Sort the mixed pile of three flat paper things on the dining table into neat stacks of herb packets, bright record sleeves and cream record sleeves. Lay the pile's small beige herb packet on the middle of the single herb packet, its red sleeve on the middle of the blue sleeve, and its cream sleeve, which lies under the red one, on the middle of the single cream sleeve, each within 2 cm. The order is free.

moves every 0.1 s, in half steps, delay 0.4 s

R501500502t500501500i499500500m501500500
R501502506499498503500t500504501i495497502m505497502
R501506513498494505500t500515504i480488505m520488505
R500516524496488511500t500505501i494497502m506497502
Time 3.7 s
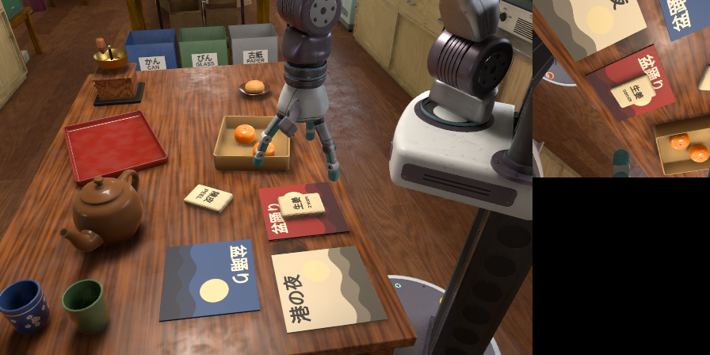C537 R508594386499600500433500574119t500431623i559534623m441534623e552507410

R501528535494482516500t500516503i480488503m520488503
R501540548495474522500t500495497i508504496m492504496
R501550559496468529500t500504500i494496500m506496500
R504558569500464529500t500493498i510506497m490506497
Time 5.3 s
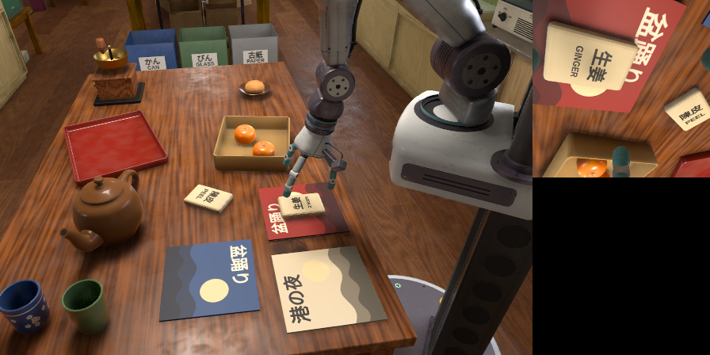C537 R513637426482598500402482497114t500436623i555532623m445532623e528524427

hold
R502498504500500500500
hold
hold
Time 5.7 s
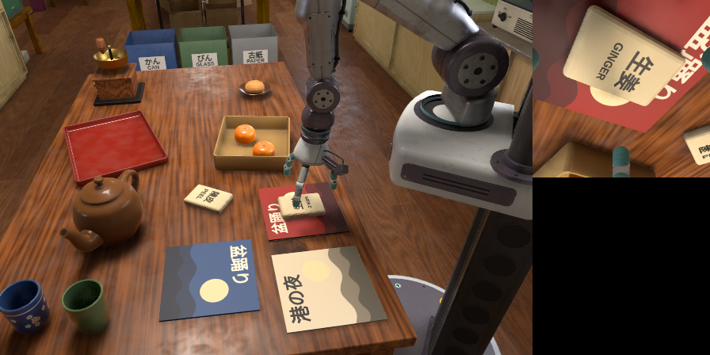C537 R516644431491600501401491485114t500436623i555532623m445532623e523530431

R503502501
R503508501499500498500
R500518500500500496500
R499526498499500494500
R501532497499500494500
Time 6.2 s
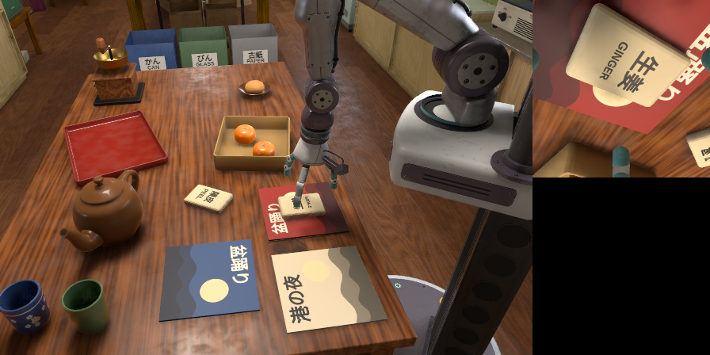C537 R516644431491600501401491485114t500436623i555532623m445532623e523531432

R502534499500500496500
R500530500
R501526502499500498500
R501520502
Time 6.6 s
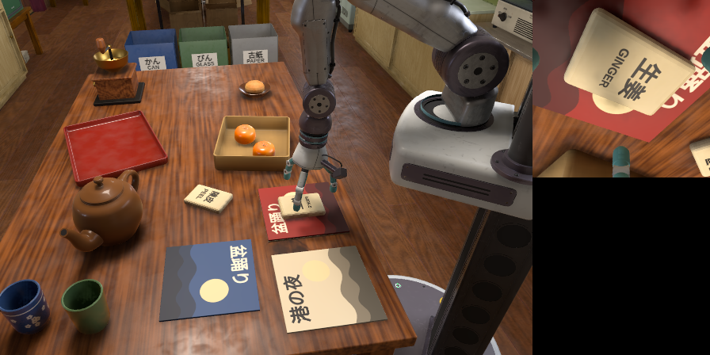C537 R516649431495600500401495485114t500436623i555532623m445532623e520535431

R503512501
R502506499
hold
R501500502
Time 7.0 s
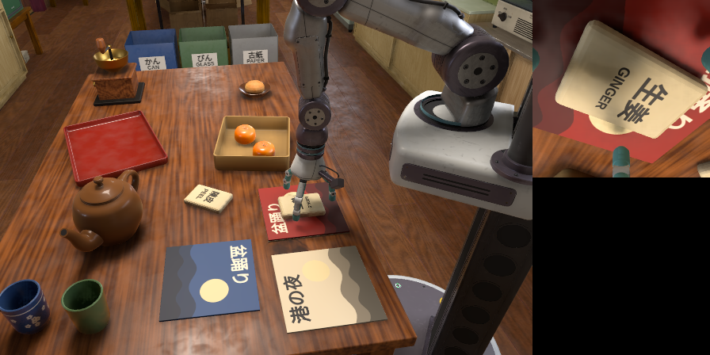C537 R515655431497600500401497485114t500436623i555532623m445532623e517541432

hold
hold
hold
hold
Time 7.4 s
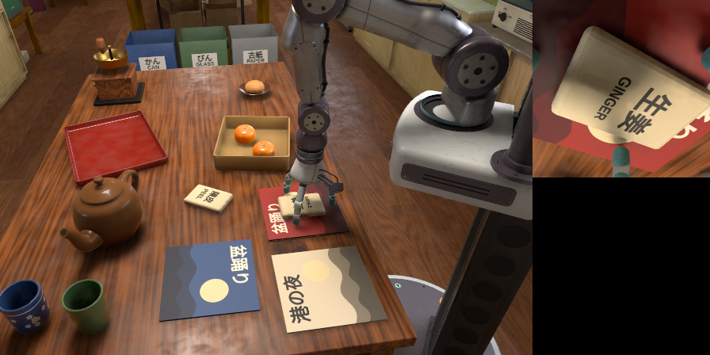C537 R515656431497600500401497485114t500436623i555532623m445532623e517542431

R504498503
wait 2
Rt500502500i499500500m501500500
Rt500513502i489494502m511494502
Rt500514502i487493502m513493502
Rt500513501i488493501m512493501
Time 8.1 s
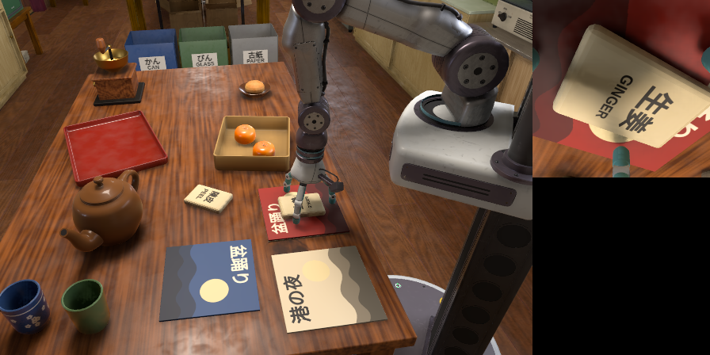C537 R516656431497600500401497485113t500436623i555532623m445532623e517542432

Rt500510500i491495500m509495500
Rt500508499i492496499m508496499
Rt500508499i493496499m506496499
Rt500505499i495497499
Rm503498499
